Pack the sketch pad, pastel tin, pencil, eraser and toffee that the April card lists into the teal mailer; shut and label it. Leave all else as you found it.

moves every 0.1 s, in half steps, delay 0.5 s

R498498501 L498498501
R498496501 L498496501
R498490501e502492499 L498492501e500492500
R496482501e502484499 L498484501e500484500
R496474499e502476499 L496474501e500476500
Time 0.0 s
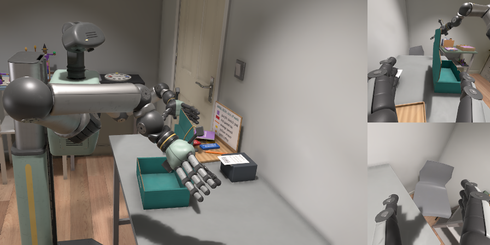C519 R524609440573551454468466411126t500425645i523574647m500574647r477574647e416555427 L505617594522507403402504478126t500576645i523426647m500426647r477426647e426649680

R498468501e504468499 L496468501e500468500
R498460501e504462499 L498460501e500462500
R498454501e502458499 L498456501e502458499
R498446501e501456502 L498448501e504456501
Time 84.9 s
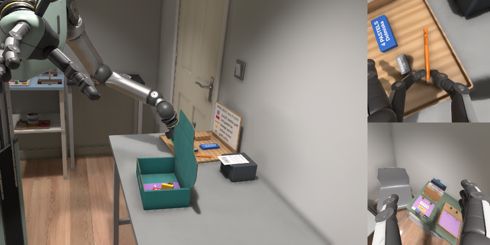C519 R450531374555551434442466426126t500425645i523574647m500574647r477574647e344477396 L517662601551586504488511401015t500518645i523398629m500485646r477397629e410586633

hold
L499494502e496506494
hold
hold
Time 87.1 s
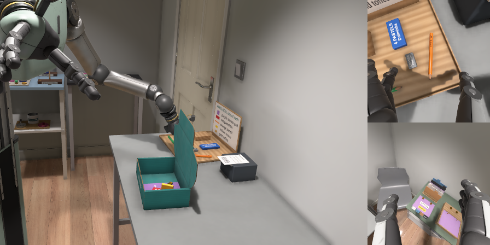C519 R450531374555551434442466426126t500425645i523574647m500574647r477574647e344477396 L517655603550586508499510401126t500574646i523398629m500428647r477397629e408587632

L508498501497480503500t500494500m500511501e511514461
L506500500498480506500t500493500m500512498e512510464
L506500500498478506500t500492500m500512493
L508498501496478505500t500491500m500511489
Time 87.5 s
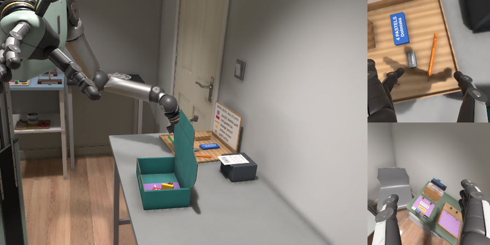C519 R450531374555551434442466426126t500425645i523574647m500574647r477574647e344477396 L519655602543589513515508401100t500562645i523398629m500443646r477397629e410593621

L508500501496480505500t500491500m500510486
L508500501499480504500t500491497m500510490
L508498502499480504500t500491493m500510494
L506498502496480505500t500491490m500504498e519502473
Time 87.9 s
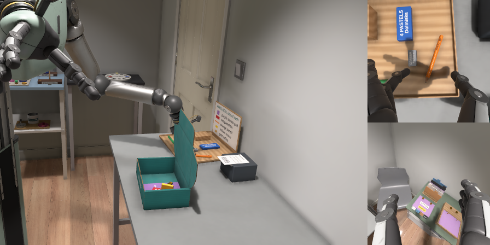C519 R450531374555551434442466426126t500425645i523574647m500574647r477574647e344477396 L520656603538591517528506404083t500556645i523398629m500455646r477397629e411595615

L506500500496480505500t500491488m500503500
L506502500498478506500t500490489m500502500
L508498502498478506500t500490493
L508498502496480505500
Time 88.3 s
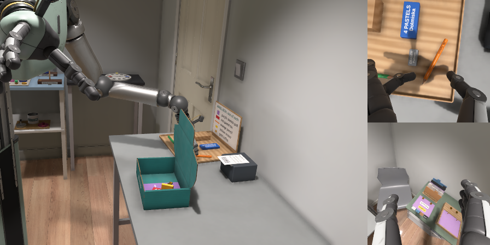C519 R450531374555551434442466426126t500425645i523574647m500574647r477574647e344477396 L522656603531593521544506411056t500544643i523398629m500470631r477397629e417595609

L506498502497484503500t500503504i500501501m500504498r500501501
L502500501499488502500t500506503i500499500m500501500r500499500
Lt500502500
Lt500497498
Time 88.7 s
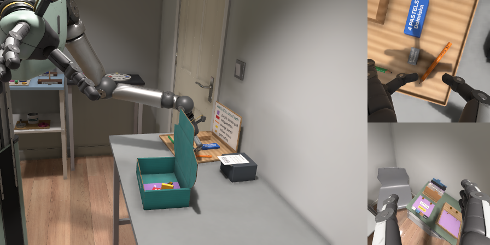C519 R450531374555551434442466426126t500425645i523574647m500574647r477574647e344477396 L524656602523595523558506419041t500532630i523398629m500474631r477397629e422594604

hold
hold
Lt500497499
L499500502t500497499
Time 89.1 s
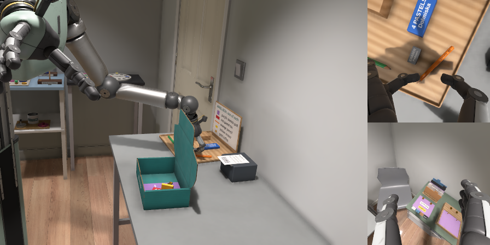C519 R450531374555551434442466426126t500425645i523574647m500574647r477574647e344477396 L525656602519595524565506424040t500534631i523397629m500475630r477397629e425593602

L504510506
L508520509497502501500
L508526509
L504526506t500499500
L501526503
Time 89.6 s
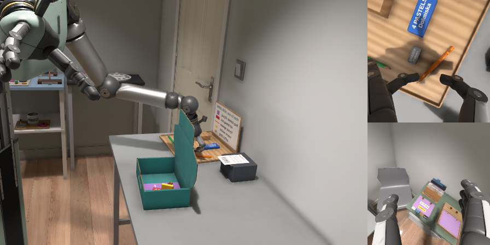C519 R450531374555551434442466426126t500425645i523574647m500574647r477574647e344477396 L525656602519595524565506424036t500529629i523398630m500475631r477398630e425593602

L501524503
L499520504
L499516504
L497510501
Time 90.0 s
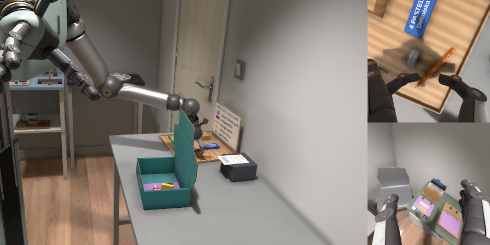C519 R450531374555551434442466426126t500425645i523574647m500574647r477574647e344477396 L527661604518596522564506424035t500528629i523398630m500475631r477398630e428592602

hold
L497500501
hold
hold
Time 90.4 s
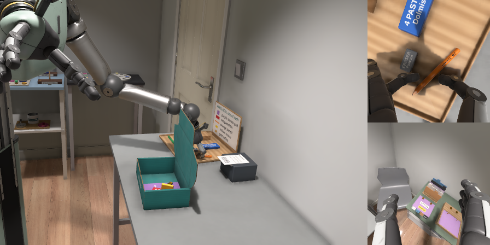C519 R450531374555551434442466426126t500425645i523574647m500574647r477574647e344477396 L527667604518596522564506424034t500527629i523398630m500475631r477398630e429591601

L497504501
L497506501
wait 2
L497502501t500500501i500499499m500502500r500499499
Lt500496501m500505500
L497500501m500505500
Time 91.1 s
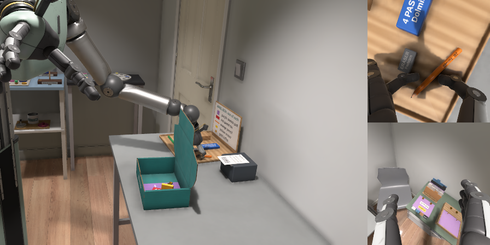C519 R450531374555551434442466426126t500425645i523574647m500574647r477574647e344477396 L527668604519596522564505424033t500526628i523398630m500475631r477398630e429591601

L497500503502500501500m500505500r500499499
Lt500497501m500505500
Lm500505500
Lt500497500m500505500
L497502503t500496500m500505500
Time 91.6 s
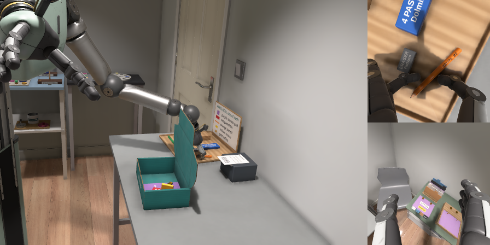C519 R450531374555551434442466426126t500425645i523574647m500574647r477574647e344477396 L527667604519596522564505424028t500524628i523399630m500479631r477399630e429591601

Lt500496500m500505500
Lt500496500m500505500
Lt500496500m500505500
Lt500496500m500500499
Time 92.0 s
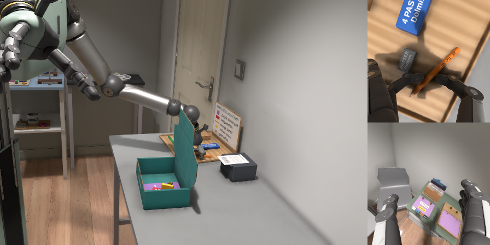C519 R450531373555551434442466426126t500425645i523574647m500574647r477574647e344477396 L527667604519596523564505424020t500522629i523399630m500484631r477399631e429591601

Lt500497498i500500499m500506496r500499499
Lt500494496i500503502m500512492r500502502
Lt500490494i500506505m500518489r500506505
Li500506505m500515492r500508506
